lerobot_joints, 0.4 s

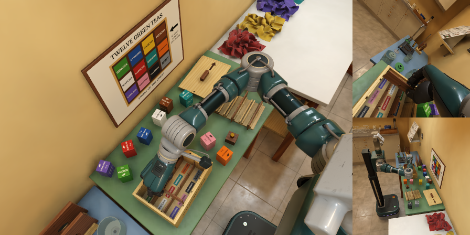R joints 86 35 -85 115 90 -52 -11, 433 85 142, 10 7 -99, 1 100 7, 1, tips 16 38 124, 24 53 125, 7 55 125, -10 41 60, -22 40 55. Torso joints 627. Base. Camera 220 189 887, 36 -39 -85, -82 -57 -9
{"j1.pos": 86.2, "j2.pos": 34.7, "j3.pos": -85.0, "j4.pos": 115.2, "j5.pos": 90.1, "j6.pos": -52.4, "j7.pos": -11.5, "grip.pos": 1, "thumb_x.pos": 15.6, "thumb_y.pos": 37.9, "thumb_z.pos": 124.1, "index_x.pos": 24.2, "index_y.pos": 53.5, "index_z.pos": 125.3, "middle_x.pos": 6.7, "middle_y.pos": 54.5, "middle_z.pos": 125.0, "ring_x.pos": -9.9, "ring_y.pos": 41.0, "ring_z.pos": 60.5, "little_x.pos": -21.6, "little_y.pos": 40.1, "little_z.pos": 54.6, "t1.pos": 626.6, "forward.pos": 0.0, "left.pos": 0.0, "turn_left.pos": 0.0}

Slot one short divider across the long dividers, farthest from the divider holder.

{"j1.pos": 85.0, "j2.pos": 35.4, "j3.pos": -87.1, "j4.pos": 118.7, "j5.pos": 79.7, "j6.pos": -49.8, "j7.pos": -7.0, "grip.pos": 0, "thumb_x.pos": 15.3, "thumb_y.pos": 41.9, "thumb_z.pos": 123.0, "index_x.pos": 23.6, "index_y.pos": 51.2, "index_z.pos": 124.5, "middle_x.pos": 6.5, "middle_y.pos": 52.8, "middle_z.pos": 124.2, "ring_x.pos": -10.1, "ring_y.pos": 40.4, "ring_z.pos": 61.1, "little_x.pos": -21.3, "little_y.pos": 40.0, "little_z.pos": 54.4, "t1.pos": 626.5, "forward.pos": -0.1, "left.pos": -0.2, "turn_left.pos": 0.0}
